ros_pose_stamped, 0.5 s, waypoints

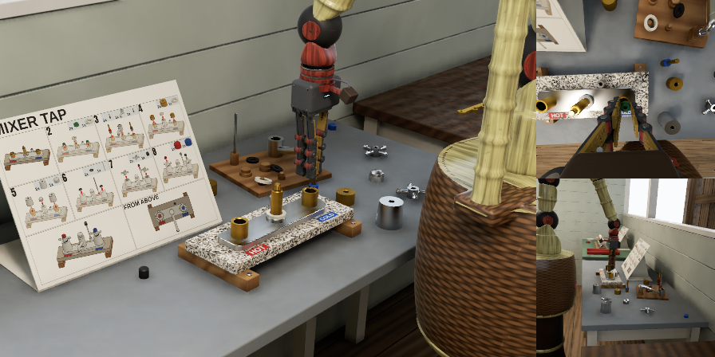R 404 176 137, 0 -1 -100, 18 -98 1, 18. Base. Camera -809 1242 810, 72 -57 -40, -60 -80 4
pose: {position: {x: 0.4035, y: 0.1765, z: 0.1375}, orientation: {x: 0.996, y: 0.091, z: -0.002, w: 0.004}}
gripper: {position: 0.0185}
base: {forward: 0.0000, left: 0.0000, turn_left: 0.000}

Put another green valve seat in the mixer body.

pose: {position: {x: 0.3981, y: 0.1824, z: 0.1242}, orientation: {x: 0.996, y: 0.091, z: -0.004, w: 0.003}}
gripper: {position: 0.0000}
base: {forward: 0.0001, left: -0.0001, turn_left: 0.000}
